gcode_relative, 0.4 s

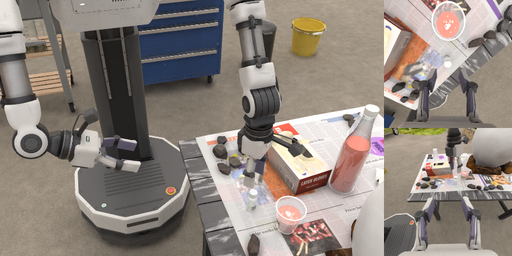R 616 -14 229, 3 91 -42, 100 -3 1, 60. L 674 281 134, 11 1 -99, 64 -76 6, 50. Camera 1215 -38 803, -74 21 -64, 27 96 0

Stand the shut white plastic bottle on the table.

T2 G91 G1 X-5.1 Y-1.1 Z12.3 A0.2 B-2.2 C0.0 S49.8
